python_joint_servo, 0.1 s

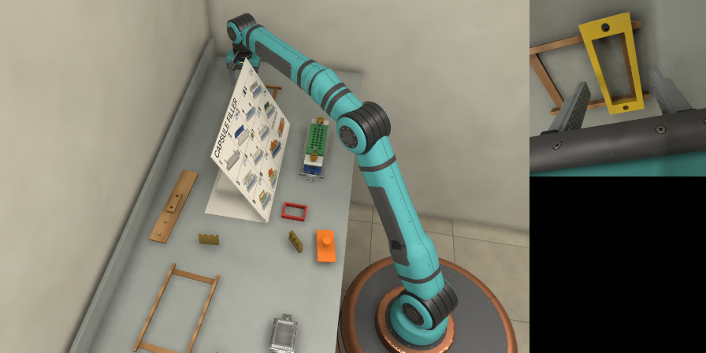R joints 55 35 57 0 88 50, 599 -757 53, 0 0 -100, 97 -25 0, 72. Base. Camera 614 620 1185, -4 -64 -77, -100 6 1
arm.servo_j([0.952, 0.604, 0.997, 0.000, 1.535, 0.866])
arm.gripper.move(0.072)
base.move(0.000, 0.000, 0.000)

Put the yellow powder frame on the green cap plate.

arm.servo_j([0.952, 0.602, 1.026, 0.000, 1.507, 0.866])
